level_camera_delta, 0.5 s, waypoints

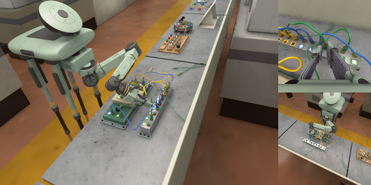R -15 768 836, 79 61 -7, -12 5 -99, 13. Base. Camera 893, -6 63 77, 100 9 0

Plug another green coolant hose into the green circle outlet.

R511512476500500500487 B500500500
